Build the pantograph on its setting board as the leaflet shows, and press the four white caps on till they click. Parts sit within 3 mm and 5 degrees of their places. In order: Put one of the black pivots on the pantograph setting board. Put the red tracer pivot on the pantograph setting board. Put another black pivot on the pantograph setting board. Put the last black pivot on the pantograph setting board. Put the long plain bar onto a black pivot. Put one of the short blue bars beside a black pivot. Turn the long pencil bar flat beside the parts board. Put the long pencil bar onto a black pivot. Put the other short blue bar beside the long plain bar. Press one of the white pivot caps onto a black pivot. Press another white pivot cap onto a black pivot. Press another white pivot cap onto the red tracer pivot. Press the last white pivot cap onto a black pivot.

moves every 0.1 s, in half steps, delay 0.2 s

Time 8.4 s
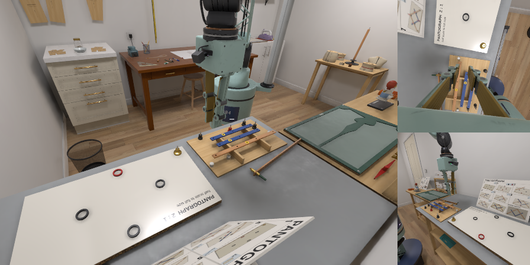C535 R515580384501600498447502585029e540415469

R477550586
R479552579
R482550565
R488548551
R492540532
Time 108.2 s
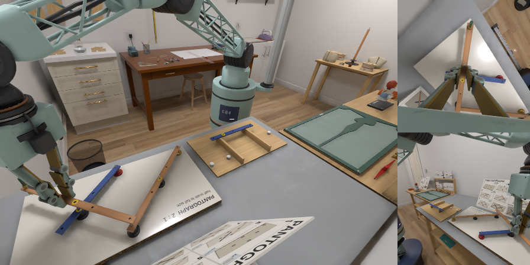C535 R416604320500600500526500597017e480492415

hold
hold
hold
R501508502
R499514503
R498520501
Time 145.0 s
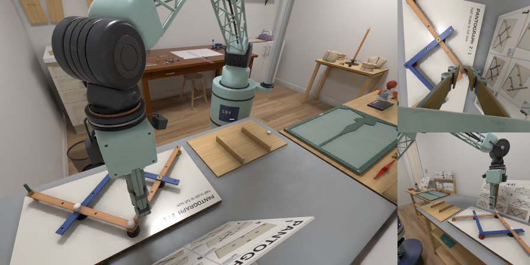C535 R473598316499600499553499415030e515461418

R579498576
R580498574
R579498574
R579500576
R579500576
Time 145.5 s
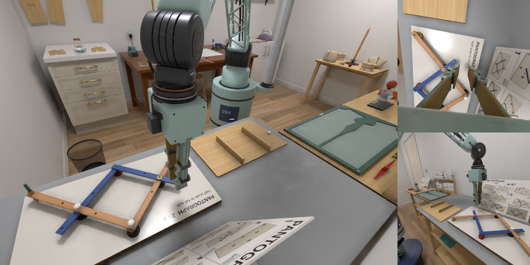C535 R495597337499600498553499415030e527443431

R579498574
R579498574
R579500574
R579500574
R579500576
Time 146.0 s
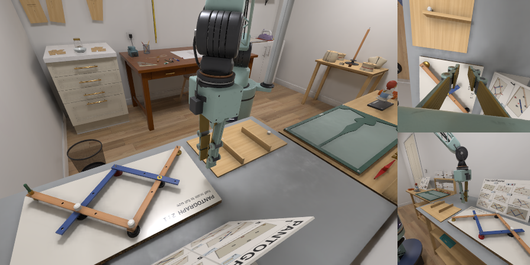C535 R516597357499600498553499415030e539430443

R580500574
R580500574
R579500574
R579498574
R579500574
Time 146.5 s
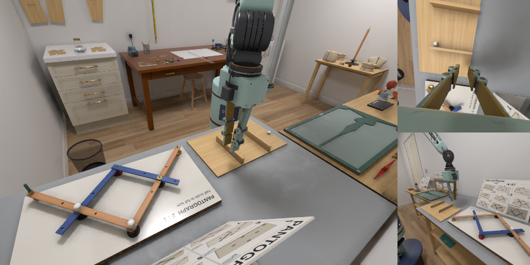C535 R538597377498600498553499415030e551421455

R579500576
R579500574
R580500574
R580500574
R580500574
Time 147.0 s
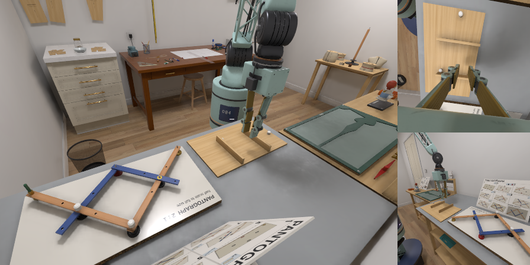C535 R559597397498600498553499415030e562414467

R578502573
R577508571
R572516568
R562526557
R547532543
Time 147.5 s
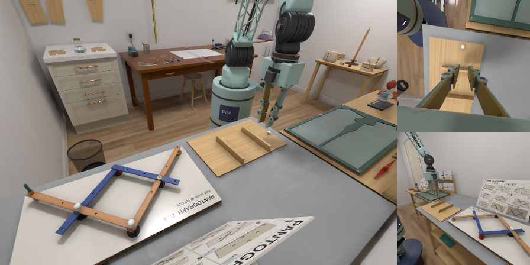C535 R580598417498600498553499415030e573411476

R530536526
R515532514
R508524504
R503514501
hold
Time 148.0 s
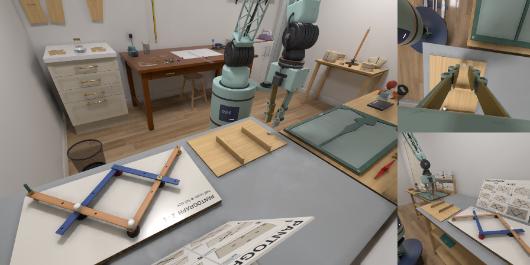C535 R589606426499600499553500415030e579413471

hold
hold
hold
hold
R500510500
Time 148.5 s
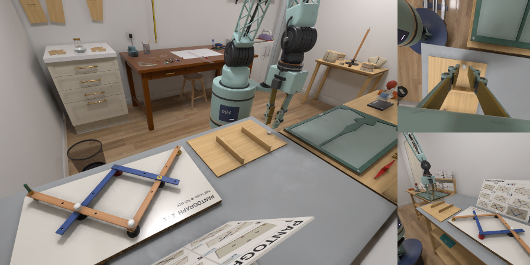C535 R589608426500600500553500415030e578414470

R502520499
R501530497
R500536500
R500534500
R500526500
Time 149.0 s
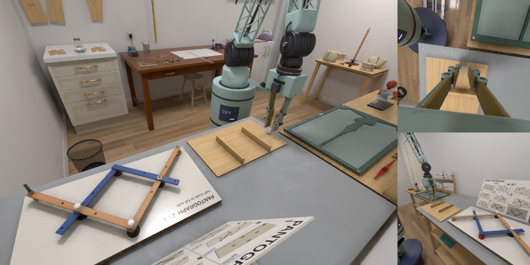C535 R589613425500600500553500415030e580417463

R500516500
R500510500
R501504502
hold
hold
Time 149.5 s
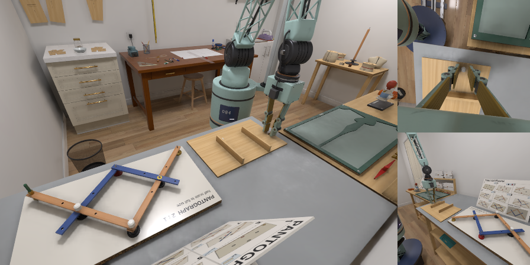C535 R589618425500600500553500415030e581420458

R500500500500500500470
hold
hold
hold
hold
hold
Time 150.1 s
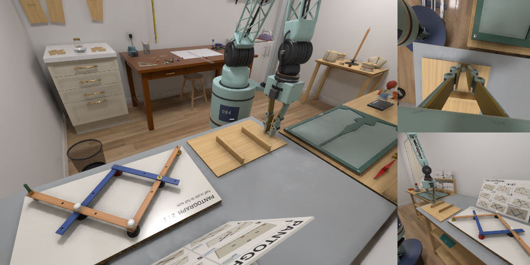C535 R589618426500600500553500415015e581420458

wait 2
R500490500
R499474498
R495452498
R488436496
R468428488
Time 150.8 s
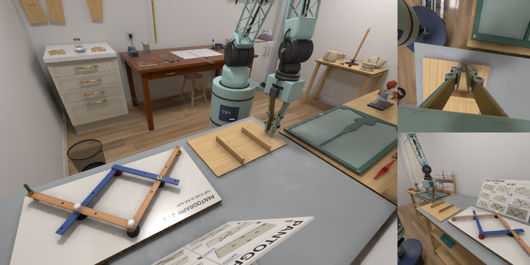C535 R589614425500600500553500415014e580417465

R447430474
R424448465
R409468457
R401486454
R400494454
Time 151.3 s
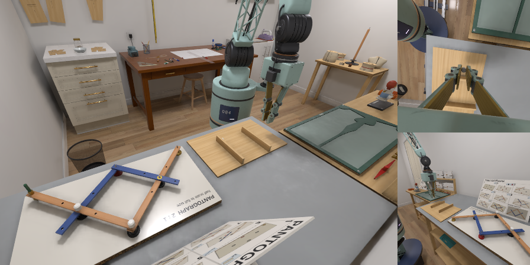C535 R576597420502600500553499415014e567410477

R400500454
R400502454
R400502454
R400502454
R398502455
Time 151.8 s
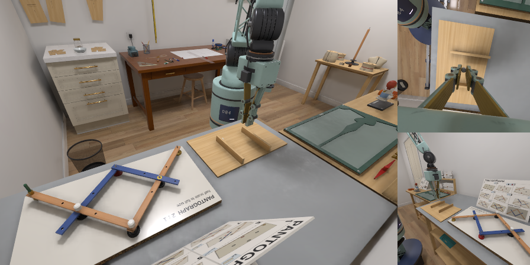C535 R550596408503600501553499415014e553413471

R398502455
R400500454
R400502454
R400502454
R399502452
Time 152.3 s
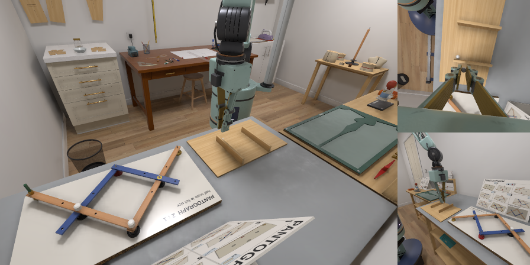C535 R523596396502600500553499415014e540418463

R399502452
R398504455
R398502455
R400502454
R400502454
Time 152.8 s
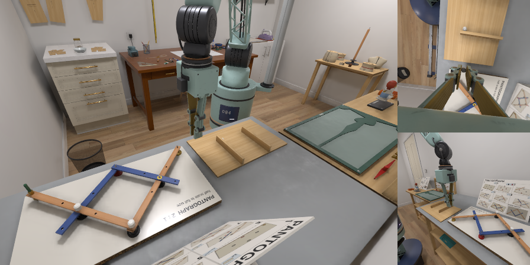C535 R497596384502600501553500415014e525425456

R398504455
R400502454
R399502452
R397504453
R400504454
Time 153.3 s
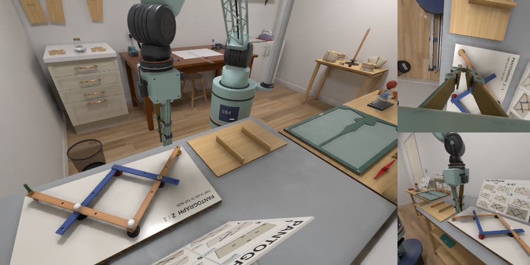C535 R471596372502600501553500415014e511435448

R402506456
R407510458
R417516463
R435520470
R452522478
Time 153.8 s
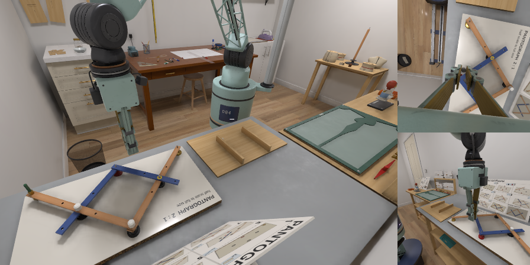C535 R445597360502600501553500415014e497448440

R470524487
R485518493
R495514498
hold
R500502500
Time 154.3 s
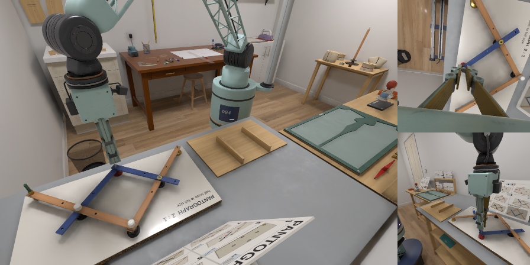C535 R436602356500600500553500415014e492453437

hold
hold
hold
R500508500
R500514500
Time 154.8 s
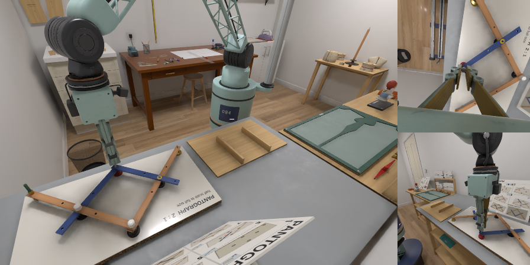C535 R436602356500600500553500415014e492453438

R500520500
R500518500
R500514500
R500510500
hold
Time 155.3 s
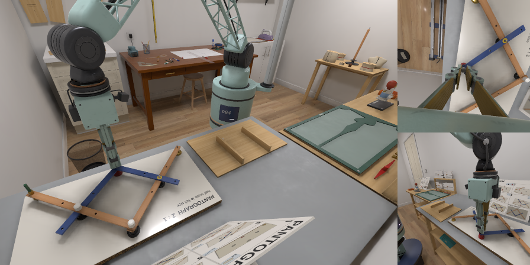C535 R436607356500600500553500415014e491455436

hold
R500506500
R500510500
R500512500
R501514502
hold
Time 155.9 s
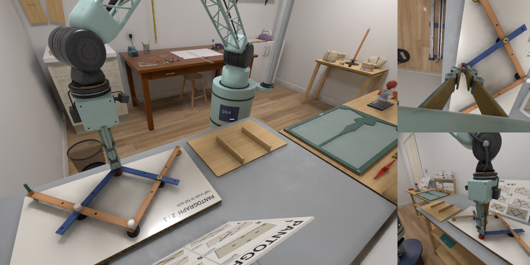C535 R436607356500600500553500415014e491456436

R500514500
hold
hold
hold
R501510502
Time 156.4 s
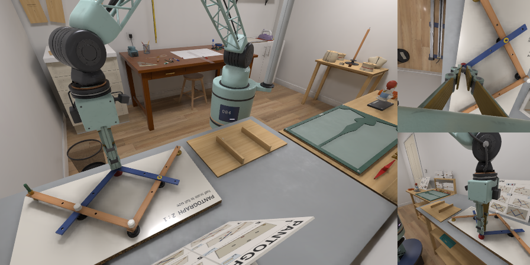C535 R436607356500600500553500415014e491456436

R501506502
R500502500
R500502500502500499515
hold
hold
R500500500
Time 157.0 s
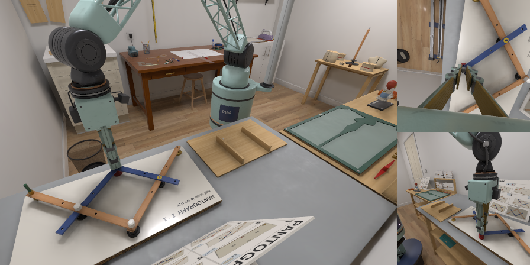C535 R436607356500600500553500415014e491456436

hold
hold
hold
hold
R500490500
R503478501
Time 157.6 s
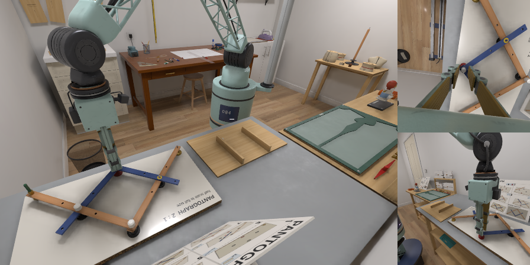C535 R436607356500600500553500415030e491456436

R510464505
R521462512
R545466527
R569476540
R586484547
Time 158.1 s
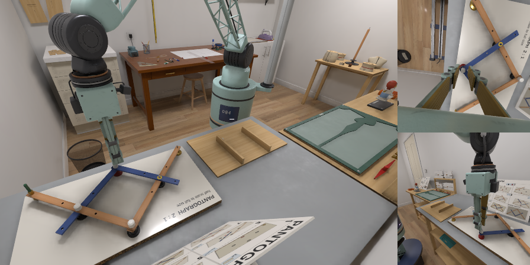C535 R441600359500600500553500415030e496449440

R592490551
R594496552
R592498553
R594500552
R594500552
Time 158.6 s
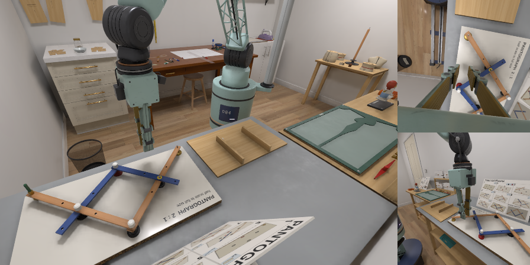C535 R465597372499600499553500415030e511434449

R594500552
R593500555
R593500555
R594500552
R594500550
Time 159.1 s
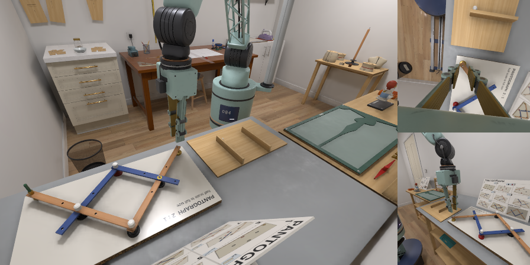C535 R490597387498600499553500415030e525424458

R594500552
R594500552
R594502552
R592508551
R584516547
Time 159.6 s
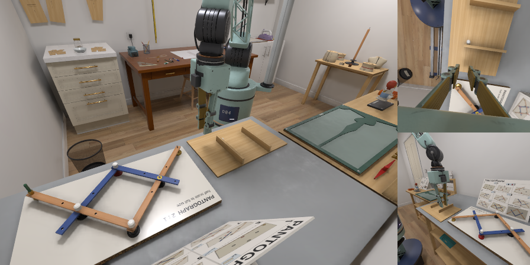C535 R516597400498600499553500415030e539417466

R571526539
R555532530
R534536518
R518532509
R506524504
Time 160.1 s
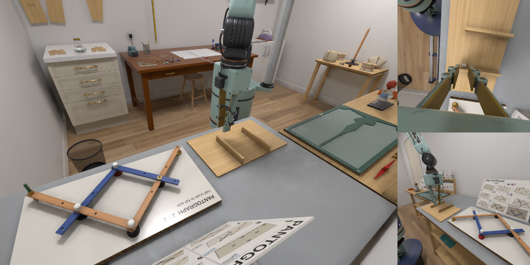C535 R533604410498600500553501415030e546416465

R503514501
hold
hold
hold
hold
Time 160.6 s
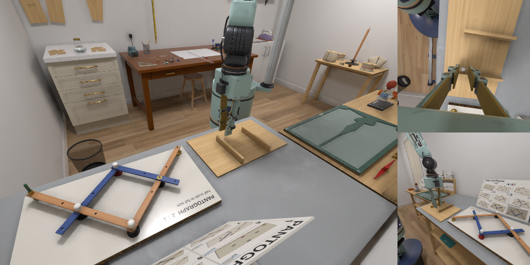C535 R534608410500600500553500415030e545418462

hold
R500510500
R500520500
R499530498
R499534498
R500534500
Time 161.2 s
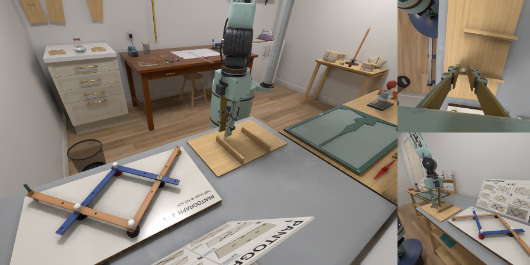C535 R534611410500600501553501415030e544420458

R500526500
R500516500
R500510500
R500504500
hold
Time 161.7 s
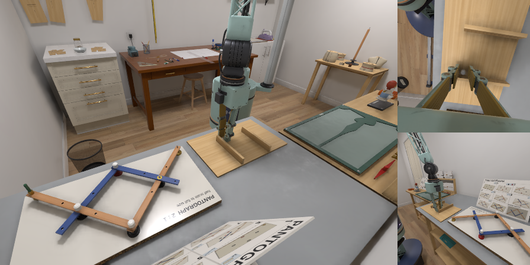C535 R534618410500600501553501415030e543424452

hold
R501500502500500500470
hold
R500500500
hold
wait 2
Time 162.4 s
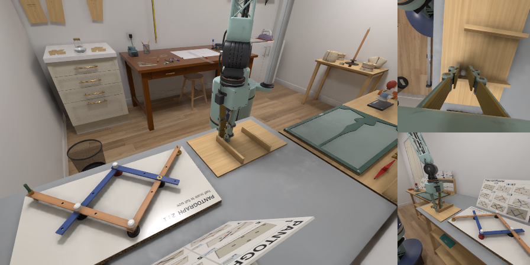C535 R534618410500600500553500415015e543424452

hold
hold
R500488500
R500474500
R500452500
R497438497
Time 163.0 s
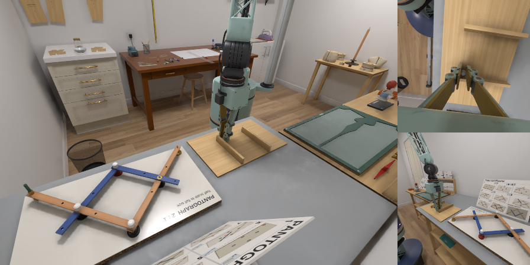C535 R534616410500600500553500415014e544422455

R483428482
R469434464
R451450443
R437466429
R428486419
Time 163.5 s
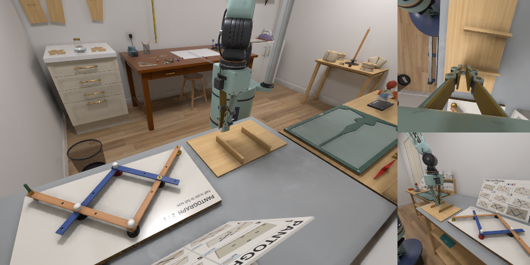C535 R529599405500600500553500415014e544416467

R425496418
R424502416
R425502418
R425502418
R425502418
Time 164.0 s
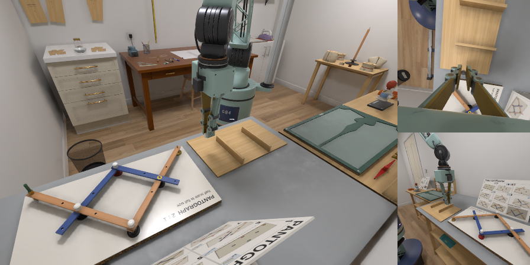C535 R510596384502600502553501415014e533424455

R425502418
R427504417
R428508419
R431510422
R441514434
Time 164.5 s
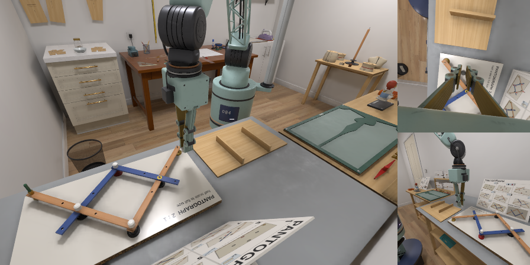C535 R490596363501600502553501415014e522435442

R449518446
R465524461
R479524476
R490520489
R496514495
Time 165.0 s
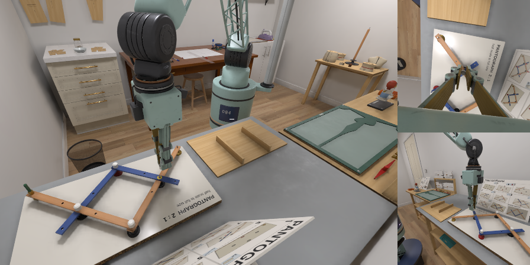C535 R477600348501600502553501415014e515446433

hold
R500500500498500501500
hold
R500500500
hold
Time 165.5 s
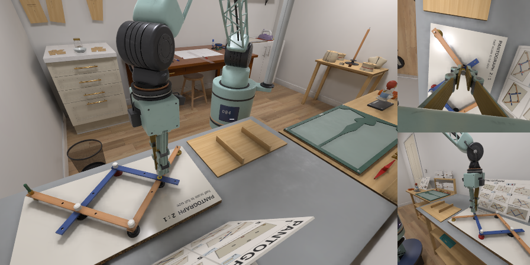C535 R476602347500600500553500415014e515446433

hold
hold
R500508500
R500516500
R500520500
R500518500
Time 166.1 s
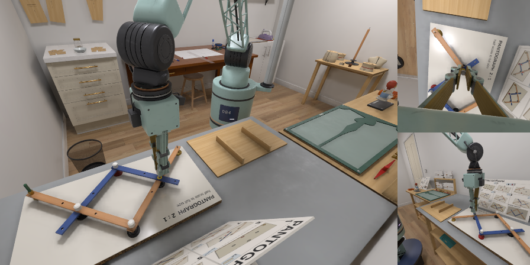C535 R476604347500600500553500415014e514447432

R500514500
R500512500
hold
hold
hold
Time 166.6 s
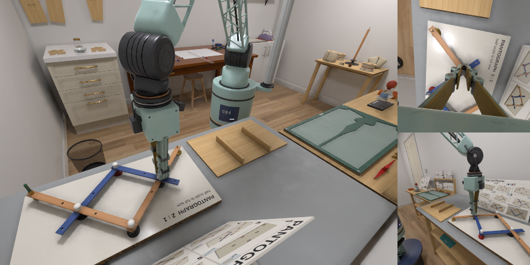C535 R476607347500600500553500415014e514448431

R500506500
R500510500
R500512500
R500514500
hold
hold
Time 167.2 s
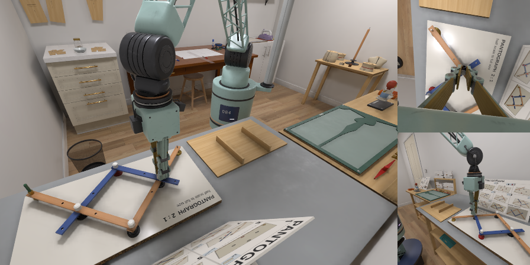C535 R476607347500600500553500415014e514448431

R502510499
R500506500
R500502500
R500502500500500500515
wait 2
R500500500
hold
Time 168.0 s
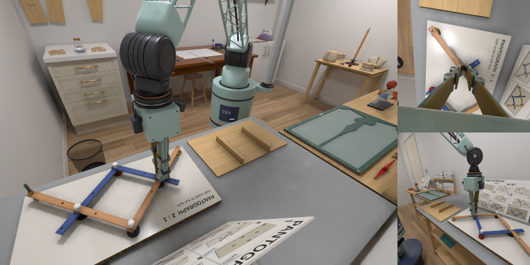C535 R476608347500600500553500415030e514448431

hold
hold
R500490500
R500476500
R500454500
R500436500
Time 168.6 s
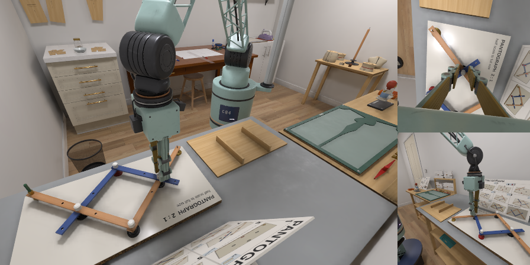C535 R476605347500600500553500415030e514447432

R500416500
R499410498
R497418499
R497432499
R497450497
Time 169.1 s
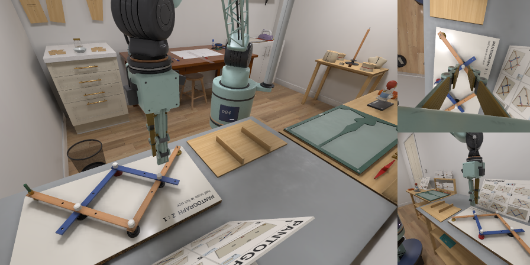C535 R476583347499600499553500415030e518438440

R497464499
R499478498
R500486500
hold
hold
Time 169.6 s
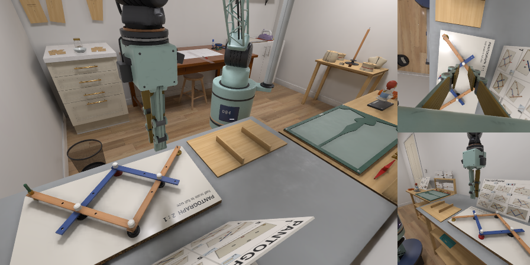C535 R476575347499600500553500415030e519436443

R500500500
hold
hold
hold
hold
